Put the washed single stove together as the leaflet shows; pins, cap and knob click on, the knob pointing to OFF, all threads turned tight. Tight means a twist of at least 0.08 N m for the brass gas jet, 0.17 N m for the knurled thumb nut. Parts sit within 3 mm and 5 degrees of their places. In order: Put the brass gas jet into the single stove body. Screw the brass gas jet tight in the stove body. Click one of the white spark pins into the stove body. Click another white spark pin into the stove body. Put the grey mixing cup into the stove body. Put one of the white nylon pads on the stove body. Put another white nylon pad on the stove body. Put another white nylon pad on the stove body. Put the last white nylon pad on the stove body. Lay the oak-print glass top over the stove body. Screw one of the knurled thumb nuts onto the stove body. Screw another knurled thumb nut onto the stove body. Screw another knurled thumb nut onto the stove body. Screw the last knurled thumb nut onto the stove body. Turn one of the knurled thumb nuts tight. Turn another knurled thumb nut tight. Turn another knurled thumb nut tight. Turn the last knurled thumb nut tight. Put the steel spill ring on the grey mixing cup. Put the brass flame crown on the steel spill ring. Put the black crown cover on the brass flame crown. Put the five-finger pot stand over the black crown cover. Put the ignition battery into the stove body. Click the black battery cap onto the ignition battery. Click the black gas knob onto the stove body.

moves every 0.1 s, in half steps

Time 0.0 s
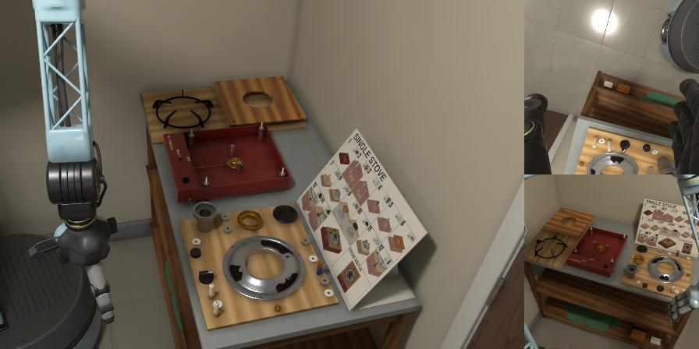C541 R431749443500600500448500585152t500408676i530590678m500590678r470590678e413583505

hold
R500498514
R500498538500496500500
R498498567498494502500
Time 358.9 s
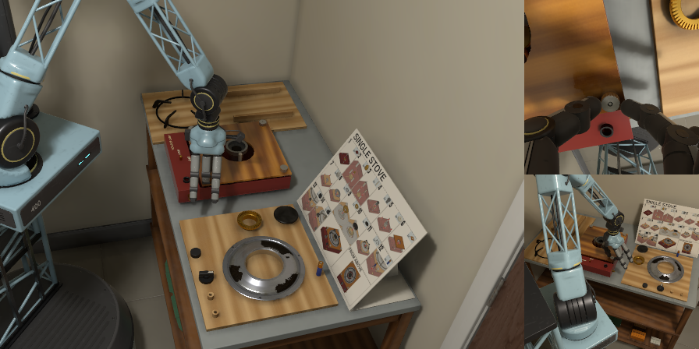C541 R481788577500600499506499400023t500475675i530612666m500522677r470612668e410629591

Ri500510492r500510492
Ri500507494m500502500r500509492
Rr500505496
R500500500500498502500i500503497m500501500r500505496
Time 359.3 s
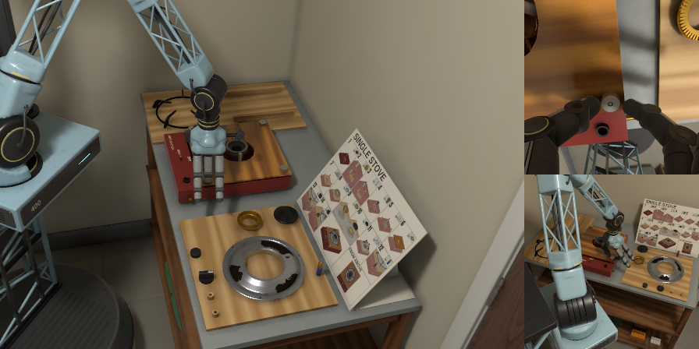C541 R481788577500600499511499401027t500474676i530619662m500524678r470620661e410628591

R500500500500490502500i500503497r500505496
R500500500500486500500i500506495
hold
Ri500508493
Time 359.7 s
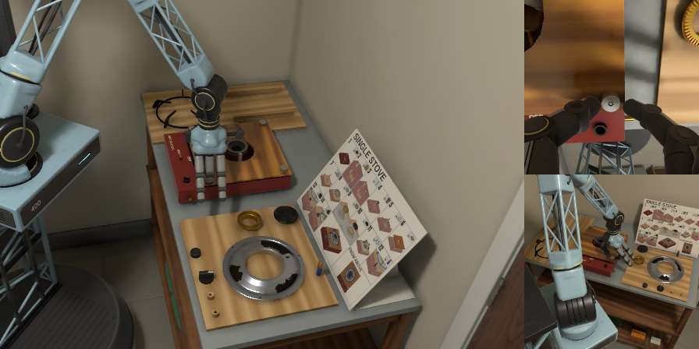C541 R481788578499600499518500402027t500474676i530621660m500524678r470624657e410628590

Ri500503497
R500500498
hold
hold
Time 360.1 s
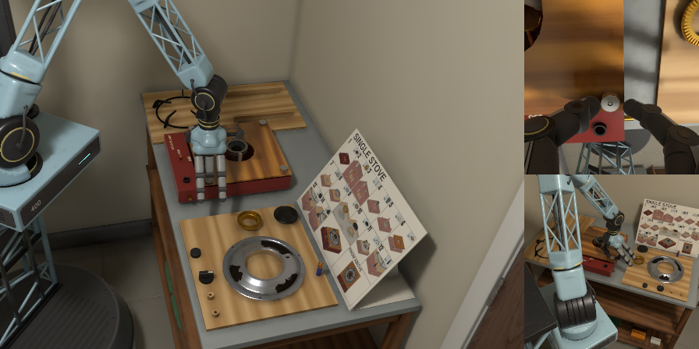C541 R481788577499600499517500402027t500474676i530624657m500524678r470625657e410628590

R500498500502500500500
Rt500501500
Rt500504500m500496500
Rt500505500
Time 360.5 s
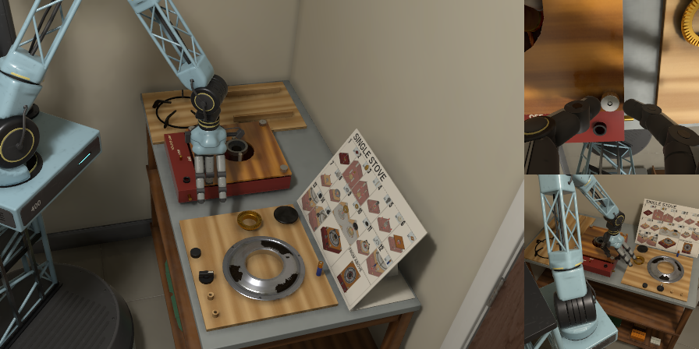C541 R481788577500600500517500402026t500475676i530624657m500524678r470625657e411628589

Rt500505500m500496500
Rt500505500m500496500
Rt500499500m500496500
Rt500499500m500496500
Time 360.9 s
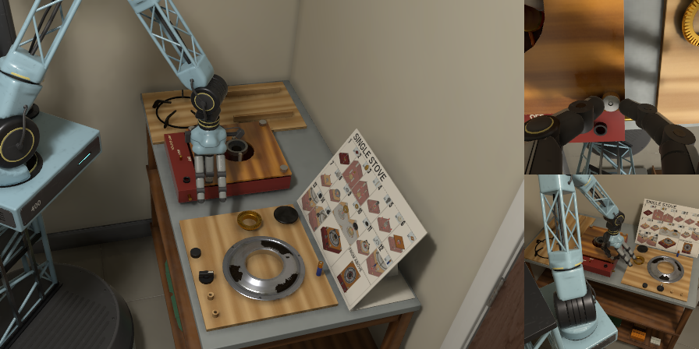C541 R481788578500600500517500402017t500479676i530624657m500519678r470625657e410628589

Rm500496500
Rt500507498i500499501m500494498r500498501
R500504500500504500500i500496503r500497503
R500510500500508500500t500507498i500495504m500494498r500495504
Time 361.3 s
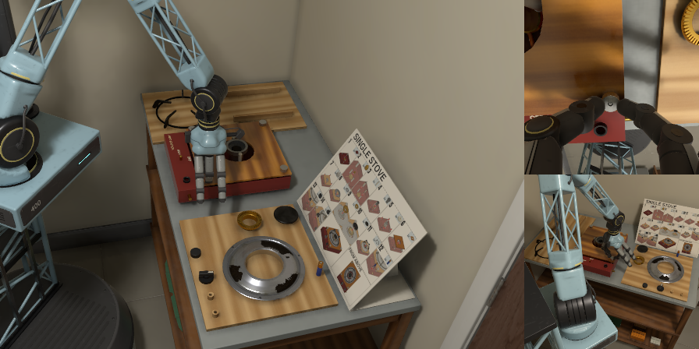C541 R481788577500600500515500401014t500480676i530622659m500517678r470623659e411628589

R500512500500526500500i500495504
R500512500500546500500m500494498r500498502
R500512500500560500500i500498502
R500512498500568500500
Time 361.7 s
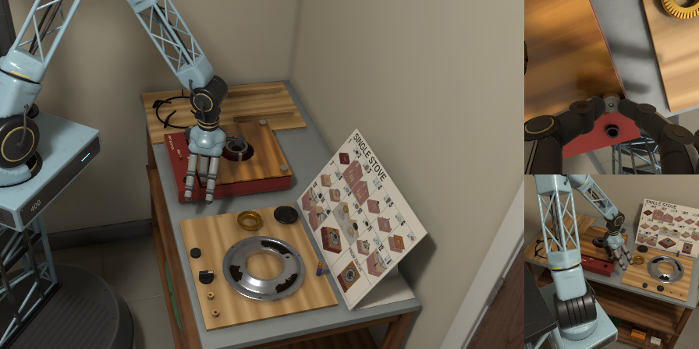C541 R481788578500600501480501402014t500480675i530618662m500518677r470618663e410629593

R500512498498568500500e493526544
R500512498498566500500e491528546
R500512500500564500500e494528541
R500512498500562502500e496526537
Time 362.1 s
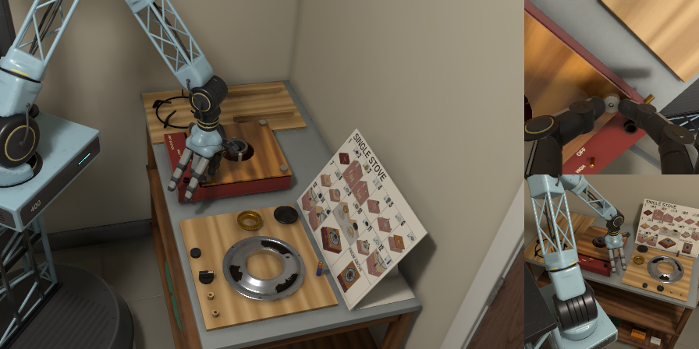C541 R481788578500600501436501423014t500480675i530618663m500518677r470620662e407633601

R500512498498558502500
R498512500498552500500
R496512501500542500500
R498512500500532502500
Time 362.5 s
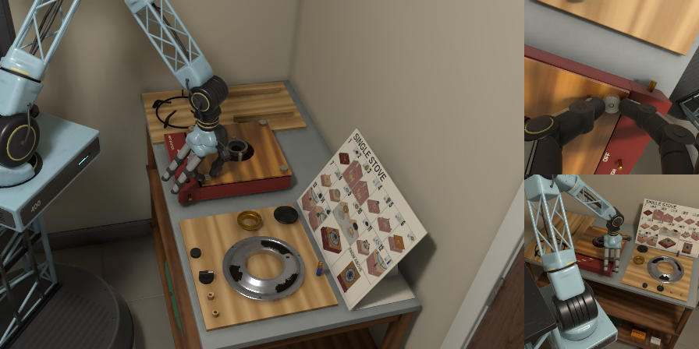C541 R481788578500600501414501449015t500480675i530618663m500519677r470620662e405637606

R498510498500524502500
R498510500498518500500
R498510500500512500500
hold
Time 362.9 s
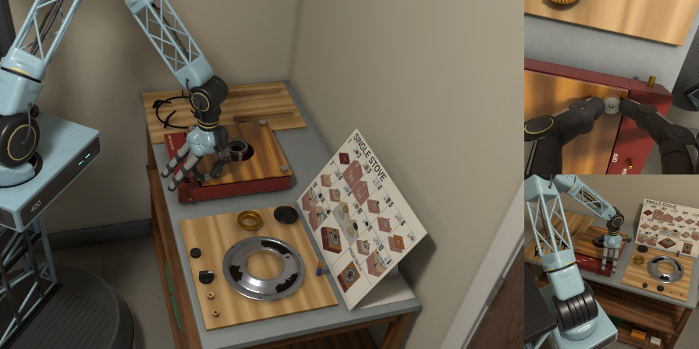C541 R481788577500600501409501459016t500480675i530618663m500519677r470620662e404638608

hold
R498504502t500503499m500495499
R498498502t500501500m500499500r500501500
R498494500t500499500m500501500
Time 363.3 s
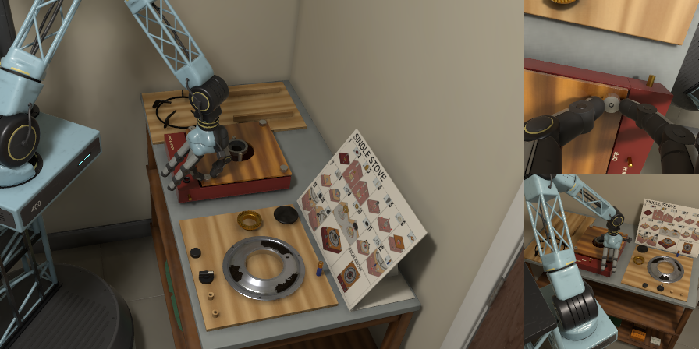C541 R481788578500600501409500459016t500479675i530618663m500519678r470620662e404638608

R498492500500494500500
R500494500500460500500t500498500m500501500
R502498498500424500500t500496500i500502499m500504500r500501499e511478466
R502500498500408500500t500495500i500504497m500504500r500503498
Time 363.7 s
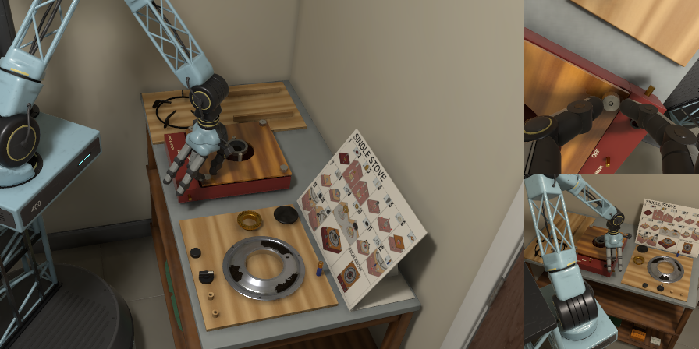C541 R481787577500600501431500428021t500477675i530619662m500521678r470620661e405635604

R500500500500404500500i500505496m500504500r500504497
R500500500500404500500i500504497
R500502498500404500500r500502498
R500502500500412500500i500502498
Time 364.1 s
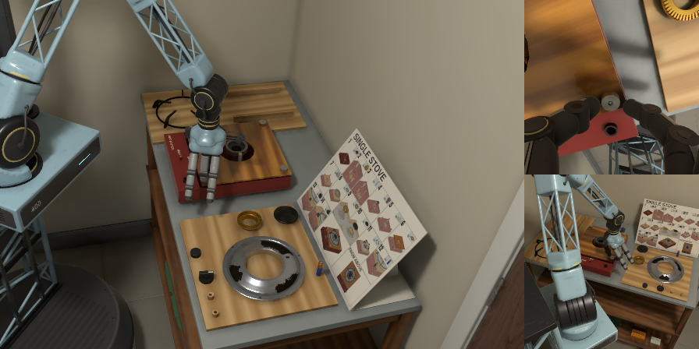C541 R481787577499600500497500400027t500474675i530623659m500524678r470624658e409629593

R502500500500442498500
R500498500500472500500
Ri500503497
hold
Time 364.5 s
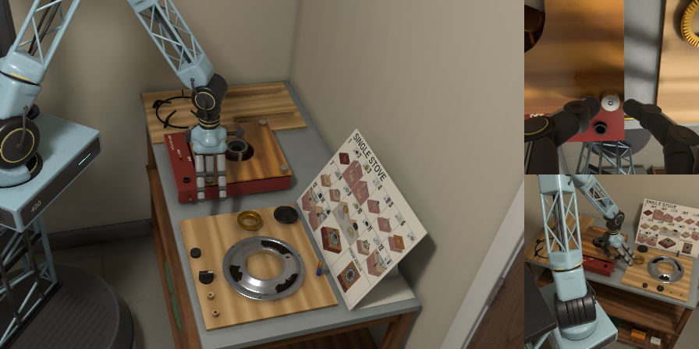C541 R481787578499600500517500402027t500474675i530622659m500524678r470625657e410628588

hold
R500502500
R500502500502500498500t500501500i500502498m500499500
Rt500504500m500496500
R498500498500500500500
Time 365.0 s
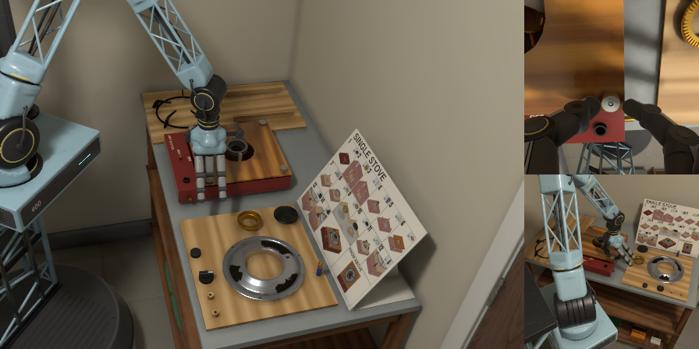C541 R481787578500600501517500402025t500475675i530622660m500523678r470625657e410627588

R500500500t500504500i500503497m500496500
Rt500504500m500496500
Rt500504500m500496500
Rt500504500m500496500
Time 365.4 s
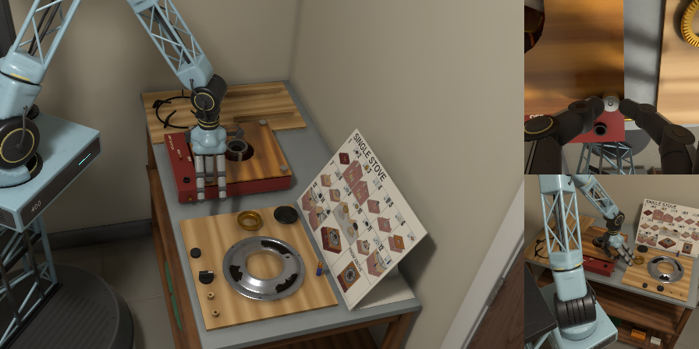C541 R481787578500600500517500402016t500479675i530621660m500518678r470625657e410627588

Rt500499500m500496500
Rt500504499m500494498r500499501
Ri500502498m500493497r500497503
R500502500t500506499i500501499r500495504
R500508500500504500500t500504499i500501499m500494498r500497503
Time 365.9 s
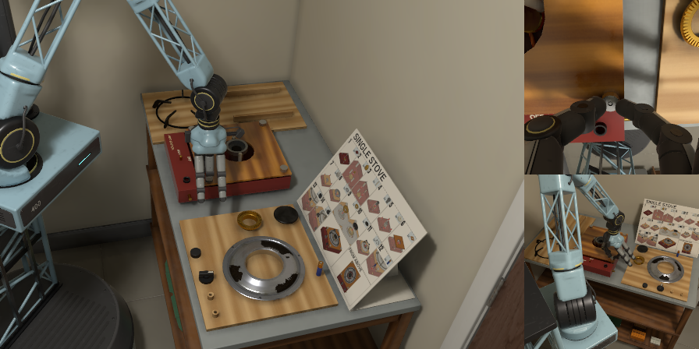C541 R481787577500600500517500402010t500482675i530620662m500515677r470622659e410627588

R500514500500512500500t500504498i500501499m500494498r500498502
R498516500500530500500t500505498i500501499m500493498r500497503e504516526
R498518500500550500500i500501499m500492498r500498501
R496518503500564502500t500505499i500501499m500491498r500499501
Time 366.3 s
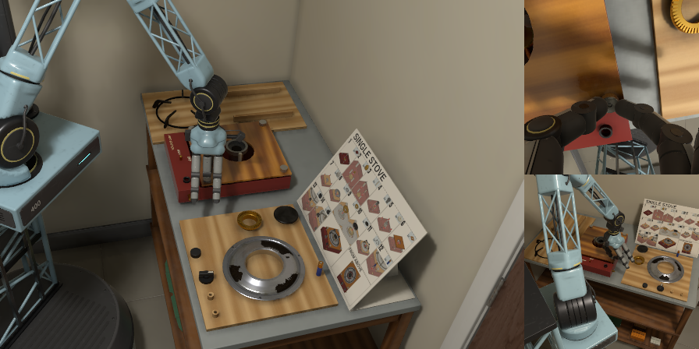C541 R482787577501600500496500400007t500484674i530617664m500514676r470618663e409629592

R496518503500568502500t500505499m500490497r500499501
R496518503500568502500t500505499i500502499m500489497r500496503
R494520503500566502500t500504499m500488496r500498501
R496520503500564502500t500505499i500501499m500487496e497530545
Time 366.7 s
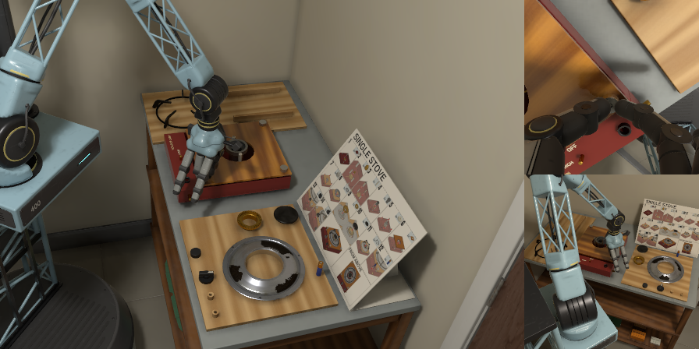C541 R482787577500600501448501414004t500487673i530617664m500514676r470615665e407632598

R497520505498562502500i500499500m500486495r500498502e497530545
R499520504498556500500t500506498i500497502m500485495r500494504e498528539
R499520504500548500500t500507498i500496503m500483494r500495503e499526535
R498520502500540502500i500494504m500482493r500501499
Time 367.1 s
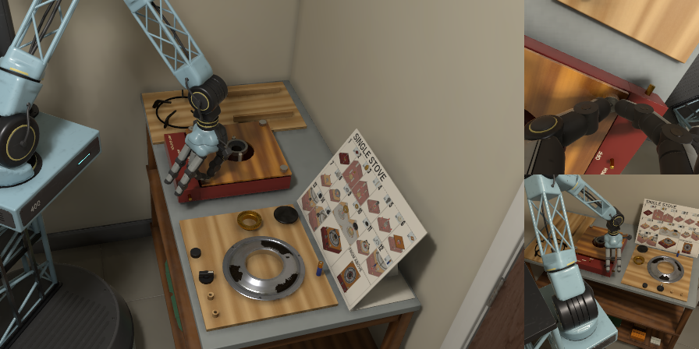C541 R481787577501600500419501442004t500487673i530615665m500514676r470610669e405636605

R501520504500532502500t500508497m500481493r500506495
R501520504500524500500t500509496m500480492r500507495
R500520502500518500500t500509496i500497502m500479491
hold
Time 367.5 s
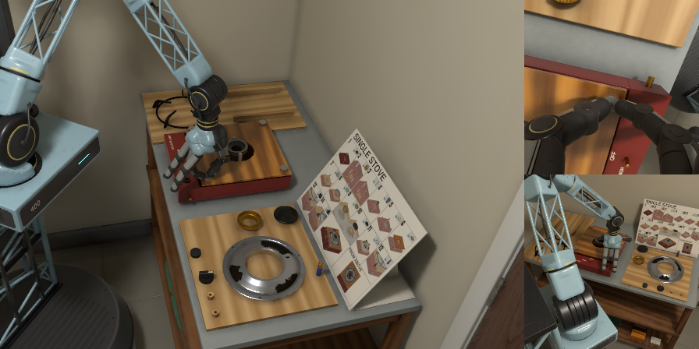C541 R481787577501600501409501458004t500487673i530609668m500514675r470612668e404637608

Rt500511496i500497502m500477491r500502498
Ri500497502m500476490
Rt500512495m500475489r500501499
R501518504i500498501r500505496
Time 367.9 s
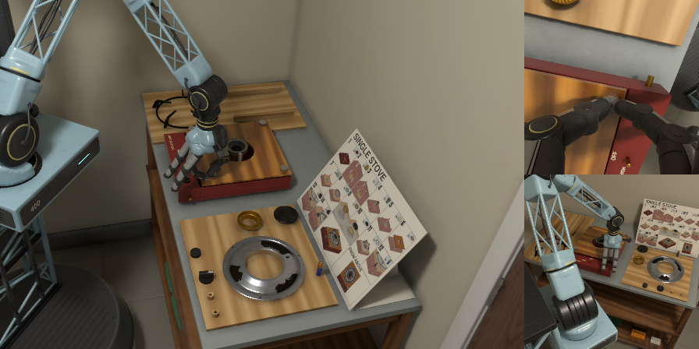C541 R481787577501600501409501458003t500487673i530606671m500513675r470609669e404637608

R501512504t500506497i500504497m500483493r500505496
R501502504t500495501i500513491m500499500r500513490
R501482504500496500500t500487502i500517487m500511502r500511492
R499462508500482500500t500485503i500513490m500514503
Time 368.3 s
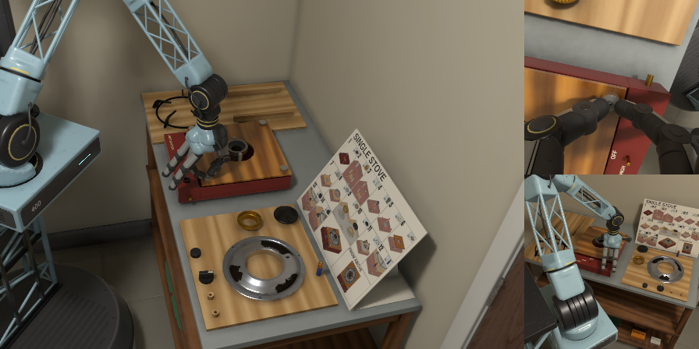C541 R481786578500600500410500457008t500483674i530616664m500515676r470617664e402637607

R494466515500452500500i500508493r500505495
R492484526500422500500t500494501i500504497m500505501r500506495
R492496530500408500500e497474466
R492498530500406500500
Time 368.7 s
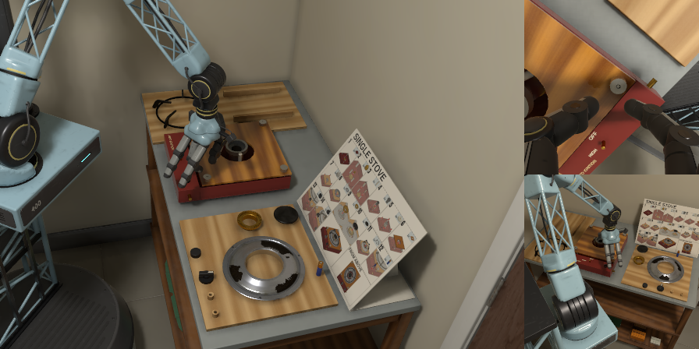C541 R480781583500600500443500418030t500472676i530625657m500526678r470624658e400630600

R491500532500406500500
R493502531500406500500
R491500530500406500500
R491500530500406500500
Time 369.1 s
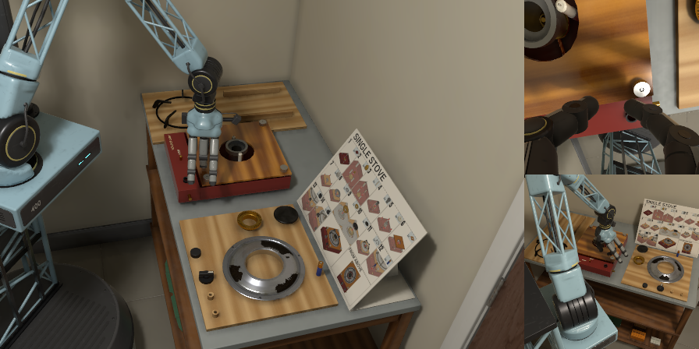C541 R478781589500600500512500401031t500472676i530625657m500526678r470625657e401626593

R491500530500406500500
R493500531502406500500e506488473
R493500531502406500500
R491500530500406500500
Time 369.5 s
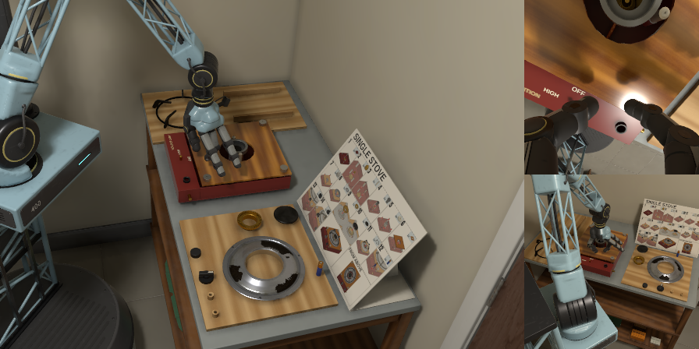C541 R476781596500600500575500434031t500472676i530625657m500526678r470625657e402623586

R491500530500406500500
R491500530500408500500
R491500530500408500500
R492500530500406500500
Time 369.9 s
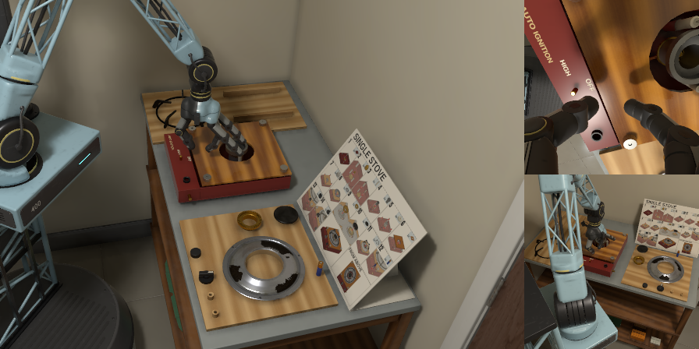C541 R474781603500600500600500500031t500472676i530625657m500526678r470625657e405622581

R492500530502406500500e513498482
R492500530502406500500
R491500532500406500500
R491500530500406500500
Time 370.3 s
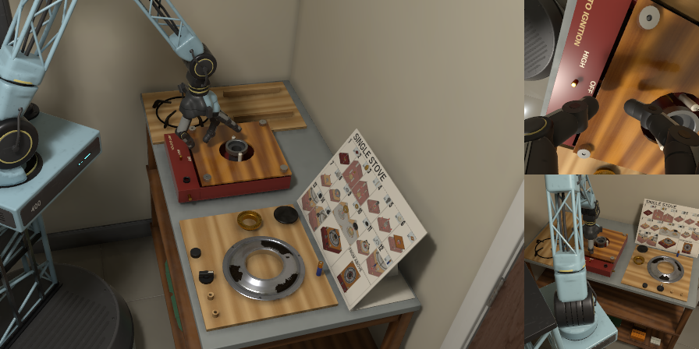C541 R472781610500600500575500566031t500472676i530625657m500526678r470625657e408621577

R491500530500406500500
R492500530500408500500
R492500530500408500500
R492500530500406500500e519504489
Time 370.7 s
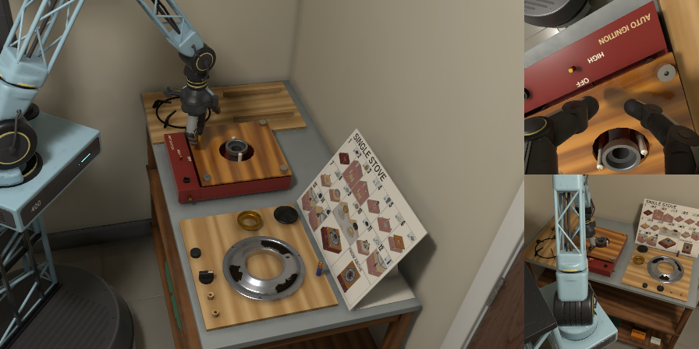C541 R470782617500600500513500599031t500472676i530625657m500526678r470625657e412622573

R491500530500406500500e519504489
R489502532500406500500e520506487
R491502530500406500500e522508486
R492500530500406500500e524508486
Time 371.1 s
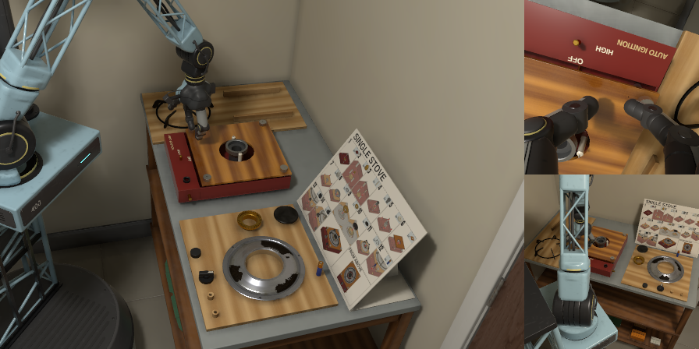C541 R468782623500600500443500582031t500472676i530625657m500526678r470625657e416623571

R492500530500408500500e526510486
R492500530500408500500e526510486
R491500530500406500500e528512485
R491500530500406500500e530514485
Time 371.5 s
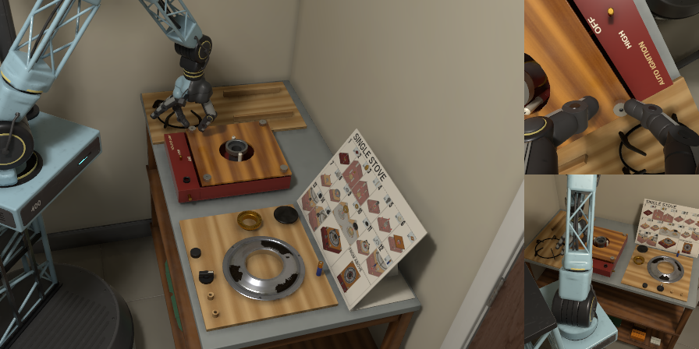C541 R466782630500600500403500525031t500472676i530625657m500526678r470625657e422625568

R492500530500410500500e528514485
R492500528502420500500e526514488
R494502515500452502500e517510493
R499500504500484500500e506504497
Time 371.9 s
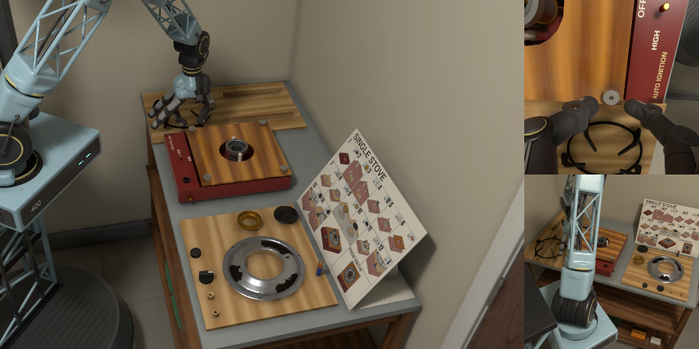C541 R465782635500600500405500469031t500472676i530625657m500526678r470625657e428628566

hold
hold
hold
hold
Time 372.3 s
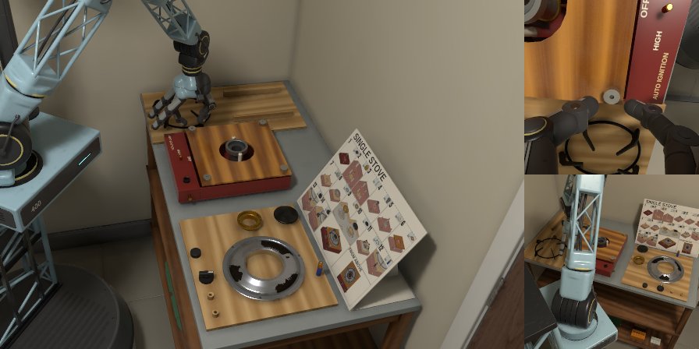C541 R465782635500600500405500468031t500472676i530625657m500526678r470625657e428628565

R500514498500500502500
R500528498
R500530498
R498520500t500501500m500498500
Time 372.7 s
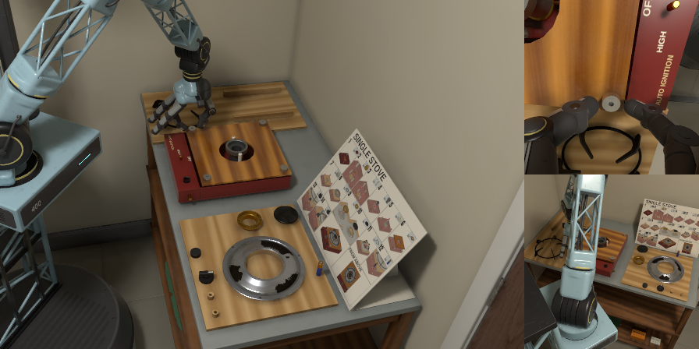C541 R465787635499600500405499468031t500472676i530625657m500526678r470625657e430630567

R498508500500500500500t500504500m500495500
Rm500495500
Rt500504500m500494500
Rt500504500m500494500
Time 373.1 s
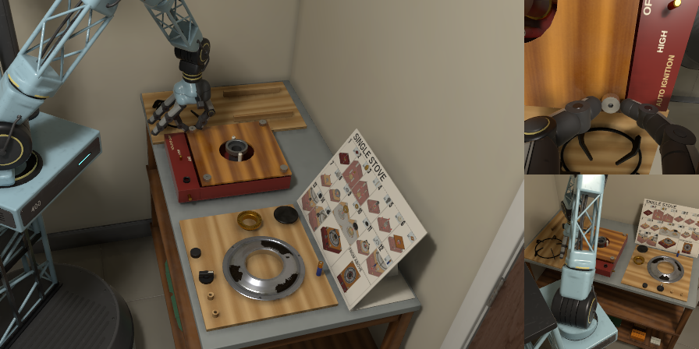C541 R465788635499600500405499468021t500476676i530625657m500520678r470625657e431631567

R500500500t500504500m500494500
Rt500501500m500496499
Rt500505498i500496503m500490496r500497502
Rt500509497i500493506m500484493r500493506
Rt500511496i500492506m500482492r500493506
R500500500500508500500t500511496i500492506m500482493r500492506
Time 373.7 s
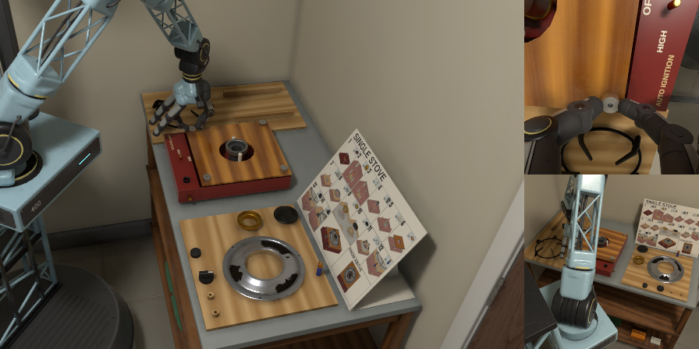C541 R464788635499600500405499468017t500478676i530619662m500518678r470619661e431631567

R500500500500542500500t500507498i500492506m500488496r500492506
R500500500500580500500t500504499i500492505m500492498r500492506
R500500500498598500500i500494504r500494504e465490538
R502502500498600500500i500498501m500492497r500498501
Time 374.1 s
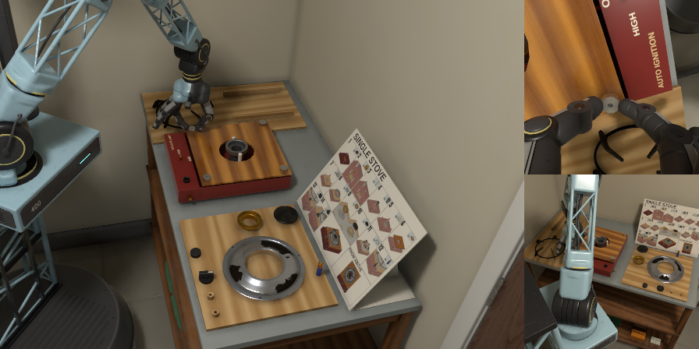C541 R464787635499600500402499519018t500477676i530609668m500519679r470610668e426629572

R502502500500600500500
R502500500500600500500i500502499
R500502500500600500500e465496538
R500502500498602500500i500502499m500491497r500502499
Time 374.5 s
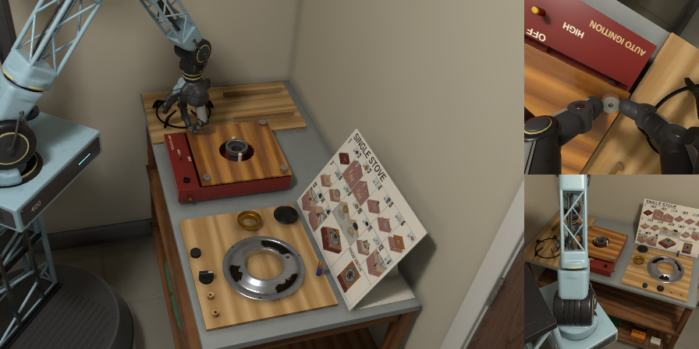C541 R465788636499600500442499582018t500478676i530611668m500519678r470610668e419628580

R502500500498604500500
R502502500500604500500
R500502498500604500500
R502502498498604500500e466502540
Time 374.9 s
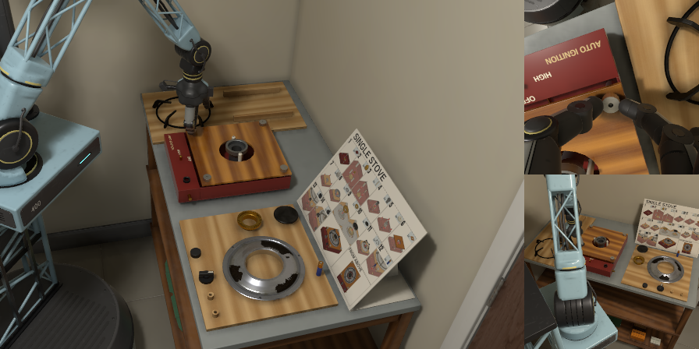C541 R465788636499600501518500598018t500478676i530611667m500519678r470612667e412628587

R502502498498602500500
R500502498498602500500
R500502498500602500500
R500502498498600500500
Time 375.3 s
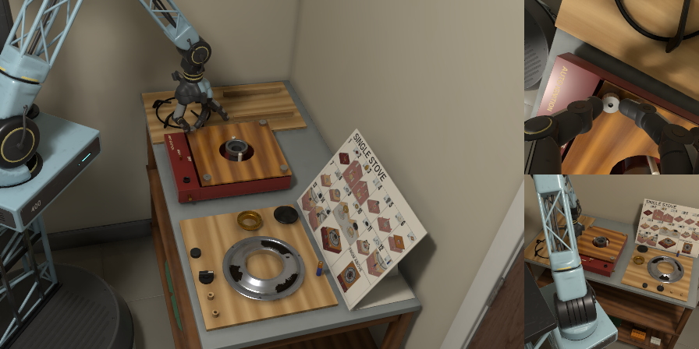C541 R465788636499600501582501557018t500478676i530612667m500519678r470612667e405629594

R499502496498598500500e464508540
R500502498498598500500
R498502498498600500500
R498502498498600500500
